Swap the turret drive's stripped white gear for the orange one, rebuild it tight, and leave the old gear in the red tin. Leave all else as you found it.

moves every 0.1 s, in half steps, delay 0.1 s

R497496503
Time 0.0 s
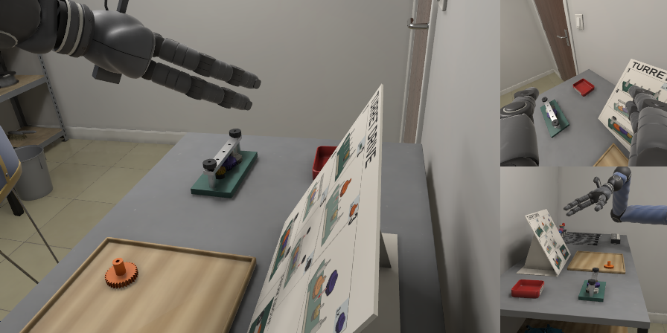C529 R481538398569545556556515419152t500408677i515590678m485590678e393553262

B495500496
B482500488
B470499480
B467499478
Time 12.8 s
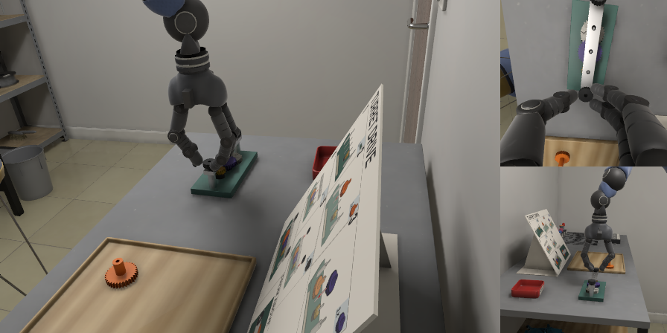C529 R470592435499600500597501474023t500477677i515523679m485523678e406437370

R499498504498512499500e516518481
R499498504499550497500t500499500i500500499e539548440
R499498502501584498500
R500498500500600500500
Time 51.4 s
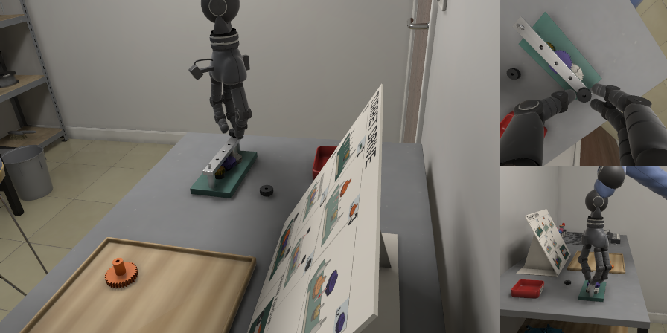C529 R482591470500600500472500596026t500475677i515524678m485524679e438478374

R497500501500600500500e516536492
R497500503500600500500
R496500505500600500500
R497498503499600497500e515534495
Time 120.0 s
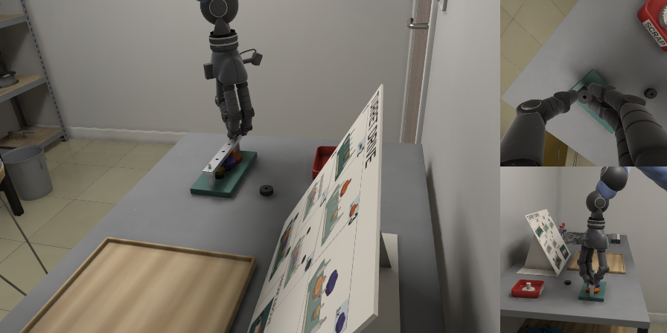C529 R482592471500600500523500403016t500479676i515517678m485518678e432466381

R497500503500606500500
R497498501500604500500
R497500503500604500500e520538487
R495498502501604498500
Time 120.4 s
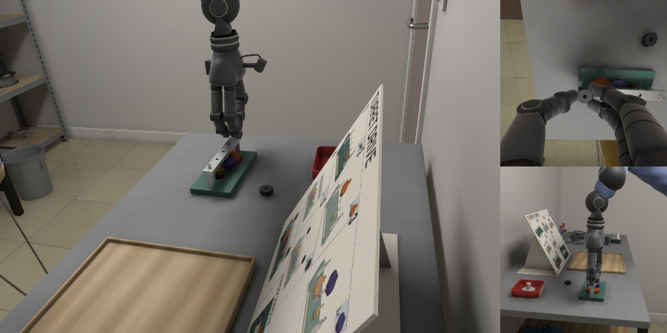C529 R483592471500600500451500413015t500479676i515517678m485518678e436473377

R495498502501604498500
R495498502500604500500
R495500502500606500500e517536494
R494498504500604500500
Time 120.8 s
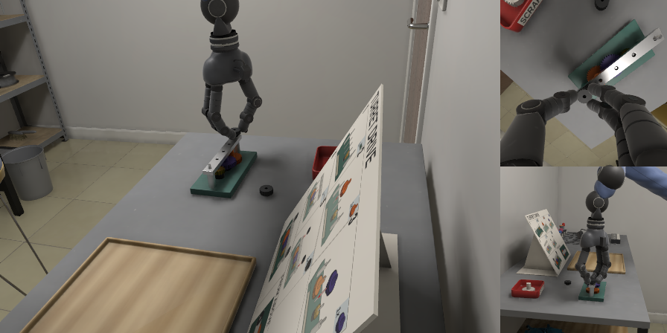C529 R483592471500600500405500470015t500479676i515516678m485517678e439480374

R494498504500604500500
R494498504502604501500
R494498504501604498500e513532494
R494498504501604498500
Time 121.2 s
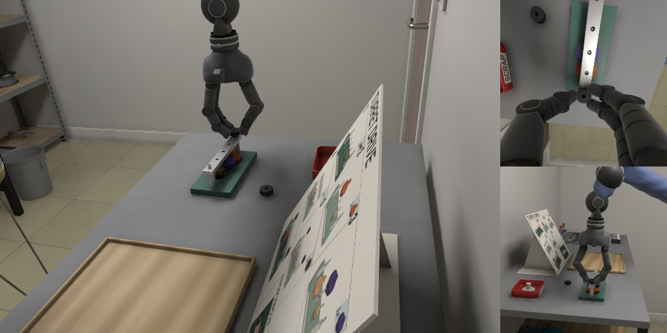C529 R483592471500600500410500543015t500478676i515515678m485516677e442487372

R496498505500602500500
R496498505502598501500e508520501
R496498505500594500500e498492506
R494498504501596498500
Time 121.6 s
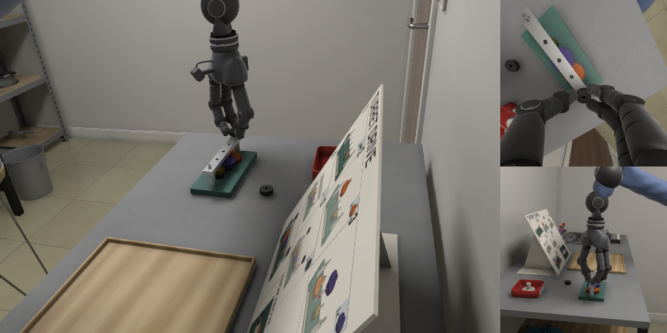C529 R482592471500600500460500592015t500478676i515515678m485516677e443489372

R493498506501600498500e507518499
R496498505502600501500e501504503
R496498505502596501500e498492506
R495498507501592498500
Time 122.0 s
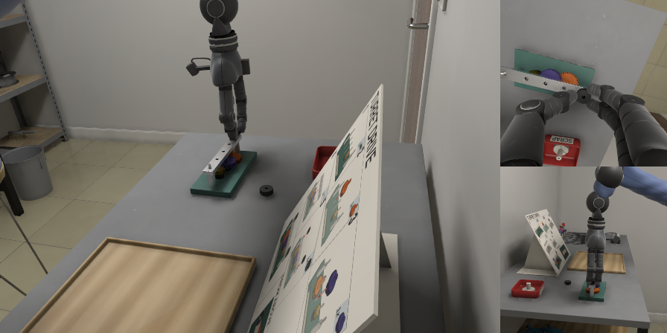C529 R482592471500600500529500596015t500478676i515515678m485516677e443489372

R495498507501590498500e506518500
R496498505502592501500i500494497m500495498e499498504
R495498507502596501500e499494504
R495496507501596498500t500510496i500495498m500496498e504508501
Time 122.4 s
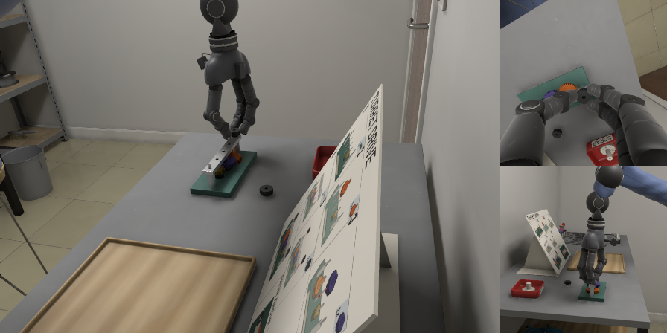C529 R482592471500600500582500557016t500478676i515516678m485517678e443489372

R497498507501566498500t500503499i500497499m500498499e504510501
R498498506500530500500t500499500i500499500m500499500e499498504
Rt500497500i500501500m500501500
Rt500496500i500503500m500502500
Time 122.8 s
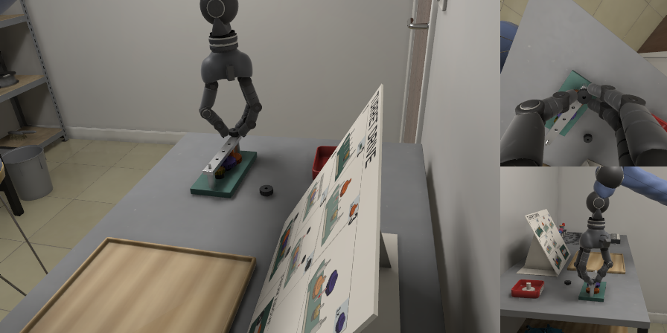C529 R482592471500600500598500522018t500477676i515516678m485518678e443489372

Ri500504500m500503500
R497498503t500499500i500503500
R497498503500494500500t500501500e499496502
R497498501500462500500m500501499e485460511
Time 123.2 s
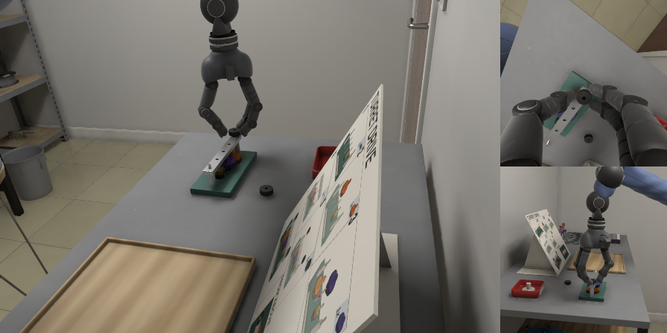C529 R482592471500600500598500522024t500474676i515520678m485521678e442488372

R497496501500426500500m500500499e477446514
R497492501500404500500i500501500m500501500
R498494499500398500500i500504500m500502500e485470509
R499496497499396502500m500502501
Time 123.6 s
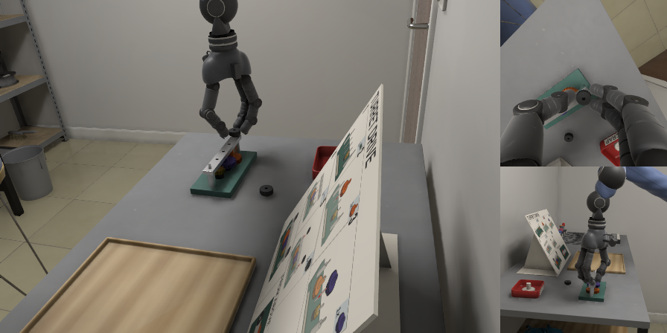C529 R482591472500600500573500569024t500475676i515520678m485522677e438478375

R498496499499394502500e486468514
R499498502500396500500
R499496502500404500500e492484510
R497498501500410500500
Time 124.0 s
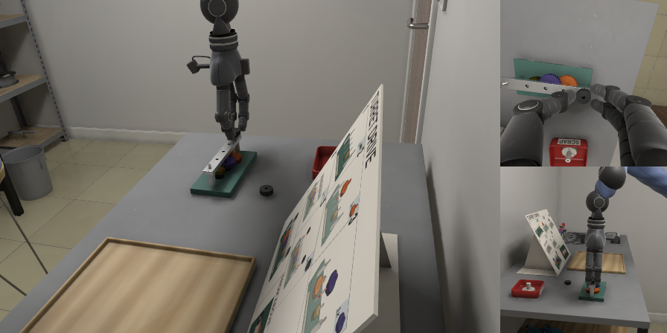C529 R482591471500600500506500600026t500475676i515524678m485524678e435472377

R499496502500406500500
R500496500500400500500e485472520
R499498502500396500500
R499498502498396499500
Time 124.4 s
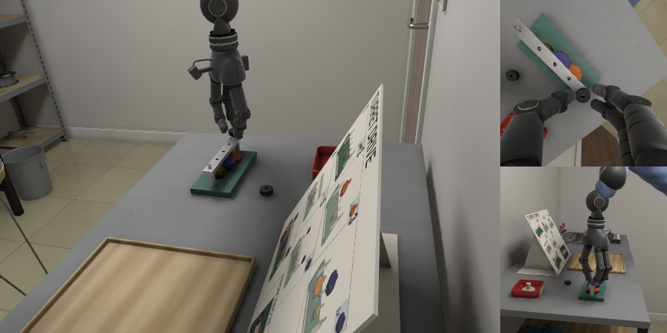C529 R482591471500600500441500581027t500474676i515524678m485524678e432466380

R499498502498396499500e480468529
R497496503499396502500
R497496501499396502500e478466528
R499498502500392500500
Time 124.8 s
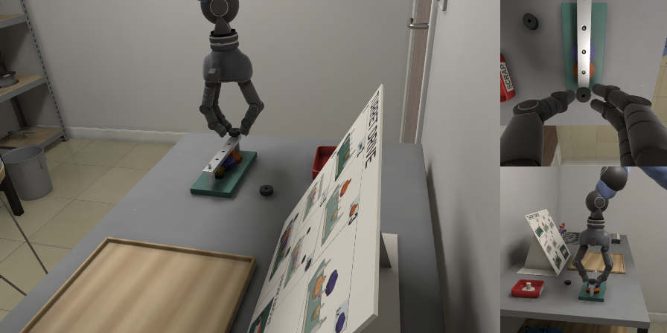C529 R482591471499600500402499518027t500475676i515524678m485524678e427459385

R499498504500390500500e475468531
R499496504500390500500
R497496501500392500500e472470536
R499496502500392500500
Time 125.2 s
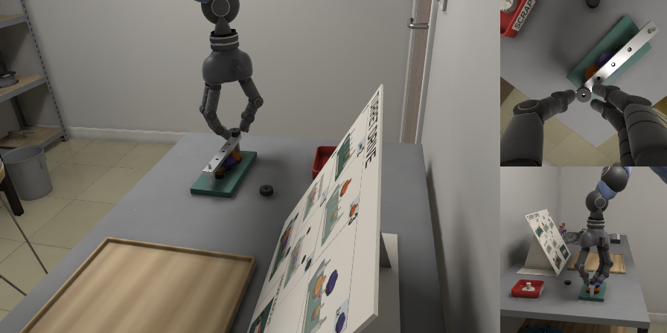C529 R482591471500600500418500443027t500475676i515524678m485524678e420451392

R497498501500390500500
R497498501500390500500e475474542
R497498501500390500500
R497498503500390500500
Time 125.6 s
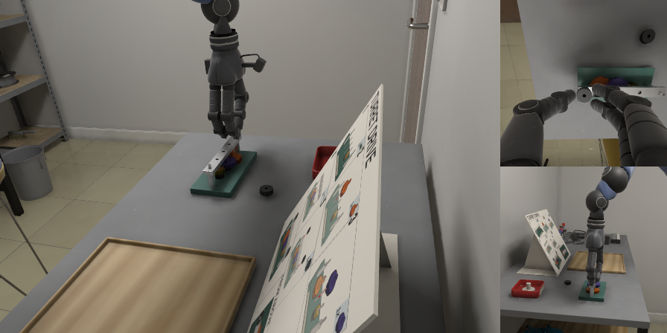C529 R482591471500600500483500401027t500475676i515524678m485524678e414445400

R497498501500388500500e472482547
R499498502500388500500e477486540
R499498502500394500500e491496522
R497500501499398502500e504506506
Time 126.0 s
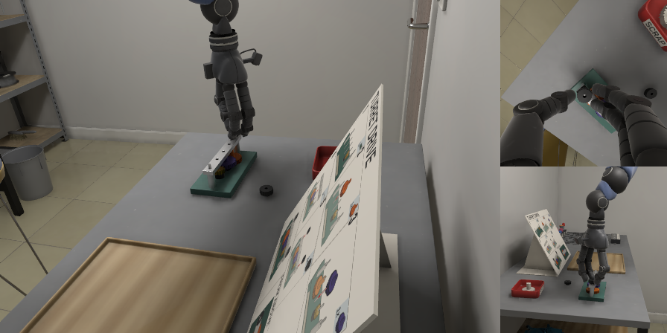C529 R482591472500600500560500420027t500475676i515524678m485524678e408441408

R497500501499400502500e507508499
R497498501500406500500t500504500i500496500m500496500e508506497
R497498503500440500500i500495500m500495500e509508493
R497498503500476500500t500504500m500495500e513510490
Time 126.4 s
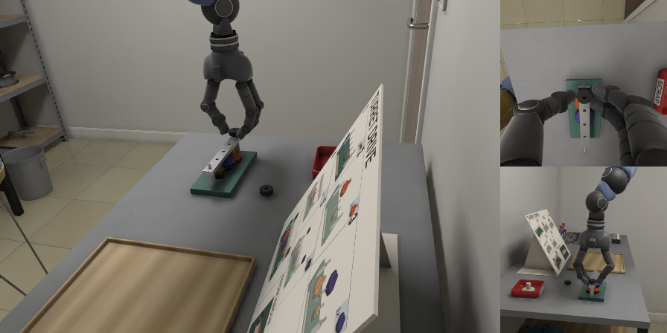C529 R482592471500600500597500475023t500476676i515522678m485522678e409441407

Rt500499500i500495500m500499500
Ri500495500
Ri500495500
Rt500502499i500499499m500498499
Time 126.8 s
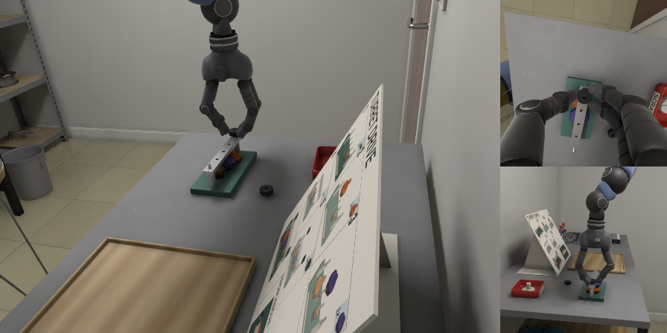C529 R482592471500600500598500479020t500476677i515517678m485520678e410442406

R497498501500506500500t500507498i500497498m500495498
R497498501500544500500t500510497i500494497m500492497e525520476
R499498504500584500500t500508498m500493498e555546434
R499498502500606500500m500492498e563556424
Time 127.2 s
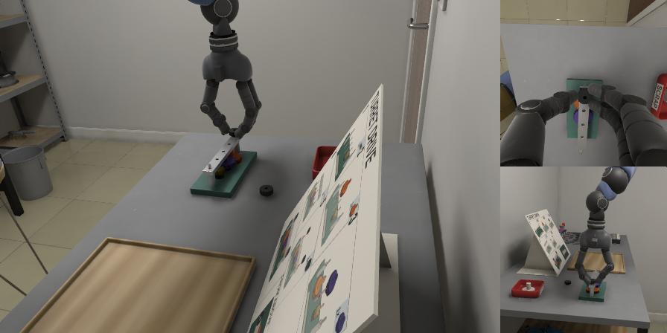C529 R482592472500600500587500452016t500480676i515516677m485520678e414445400

R500498500500610500500t500507498i500493498
R497498501498610499500t500509497i500493498m500491497
R495498502498610499500t500510496
R497498503498610499500
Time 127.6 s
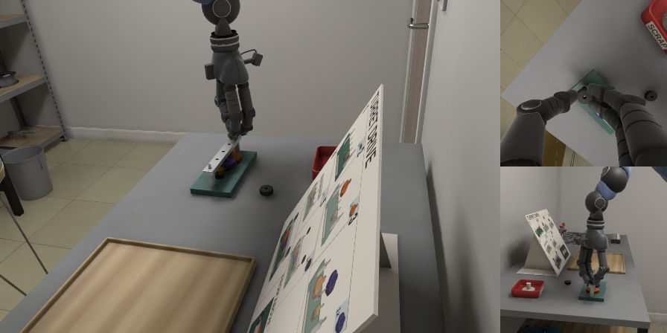C529 R483592472500600500527500404015t500479676i515516678m485519678e423454389

R496498500500608500500i500492497
R496498500501608498500
R495498502501610498500e527540476
R495498502500608500500
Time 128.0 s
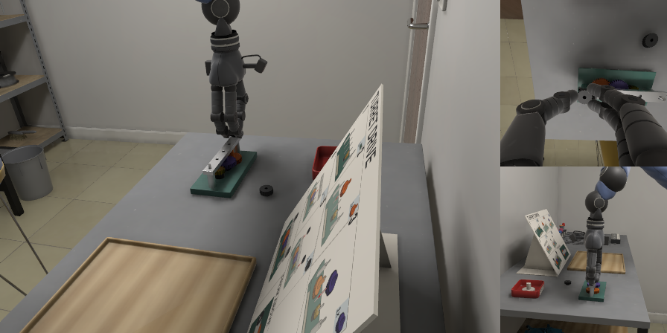C529 R483592471500600500450501413015t500479676i515515677m485518677e429462382

R494496504500604500500
R494498504500604500500
R494498504500604500500e522538487
R494496504500604500500
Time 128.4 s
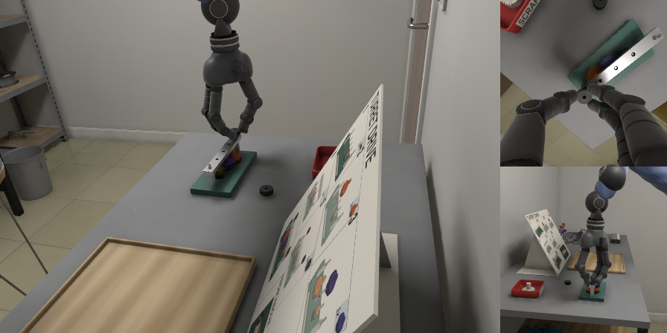C529 R483592471500600500404500472015t500478676i515515677m485518677e434470378

R494496504500604500500t500511496i500495498
R496496505500604500500e522540489
R495496507500604500500
R495496507501604498500e518534492
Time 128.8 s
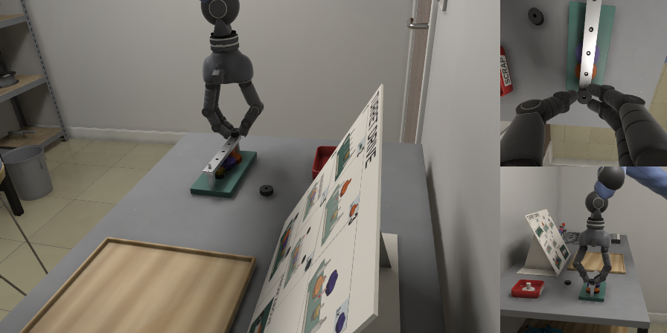C529 R482592470500600500411500545015t500478676i515515677m485517677e437477375

R495498507501604498500e516534492
R495496507500604500500e516534493
R495496507500604500500e515536495
R497496507500602500500e515534495
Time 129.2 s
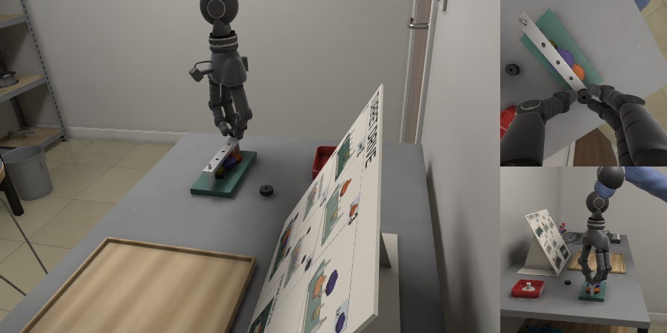C529 R482592470500600500466500594015t500478676i515514677m485518677e440483373

R497496507501600498500e515534495
R497496507501600498500e513532494
R498496506501600498500e512532496
R498496506501598498500e509522499
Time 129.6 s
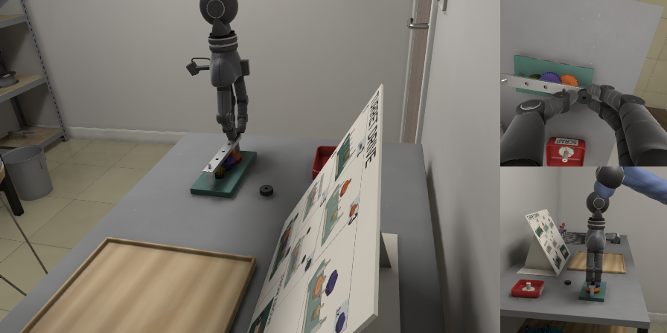C529 R482592471500600500537500593015t500478676i515515677m485518677e443489371

R498496506501596498500e504510501
R498496506503592499500m500494498
R498496506502568501500t500505498i500498499m500497499e504510501
R499496504500534500500t500499500i500501500m500499500e499494504
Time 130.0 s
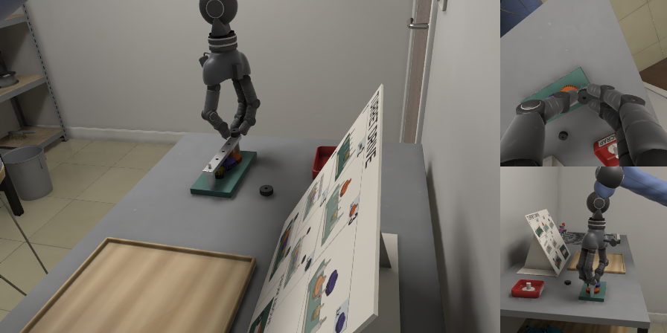C529 R482592471500600500584500554015t500479676i515515677m485518678e444492371

Rt500498500i500501500m500501500
Rt500497500i500503500m500503500
Rt500497500i500503500
R499498504500500500500
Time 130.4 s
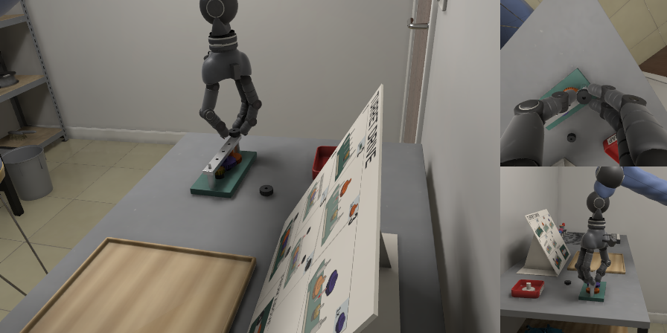C529 R482592471500600500586500550022t500475676i515517677m485521678e443490372

Rt500501500m500501500
R497498501500476500500t500501500i500505500m500502500e487466510
R498496499500438500500m500502500e478444513
R497492501500412500500m500502500
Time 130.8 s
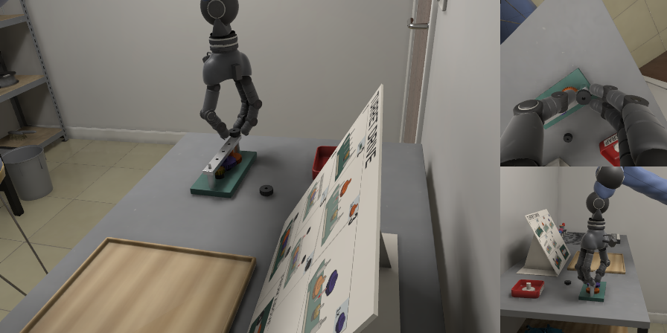C529 R482592471500600500575500566024t500475676i515522677m485523678e441483373

R497496501499402502500e487470512
R500496500499398502500
R500496500500396500500e485470511
R497496501500396500500
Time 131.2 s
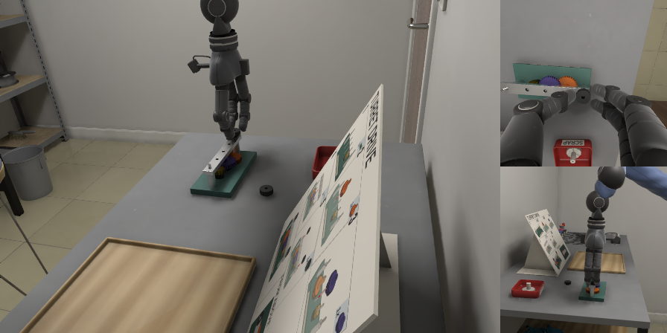C529 R482591471500600500512500599026t500475676i515523677m485524678e437476375

R497496501500402500500
R499496502500410500500
R499498502500408500500
R499498502500402500500
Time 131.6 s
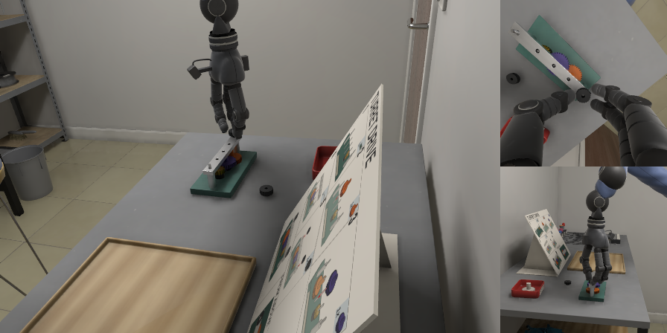C529 R482591471500600500446500584026t500475676i515523677m485524678e434471377

R499496502500398500500
R499498502498396499500
R497498501498396499500e482468527
R497496501499396502500
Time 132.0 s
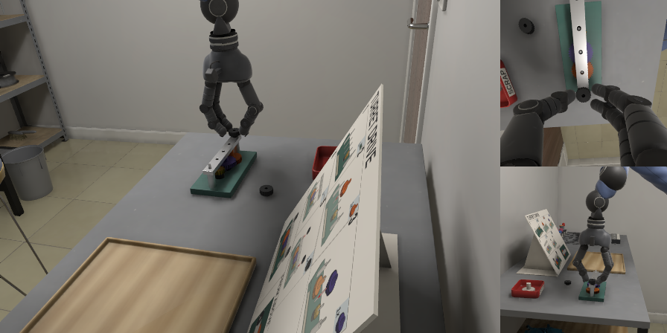C529 R482591471500600500403500525026t500475676i515523677m485524678e431465381

R499496502499396502500e478466528
R499498502500394500500
R497498503500392500500
R497498503500390500500e477468531
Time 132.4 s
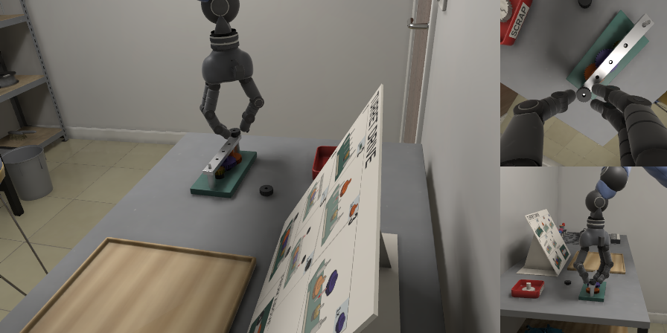C529 R482591471500600500413500451026t500475676i515523677m485524678e426457386

R499496502500390500500i500501500
R499496502500390500500t500499500
R499498502500392500500e474472537
R497498501500392500500
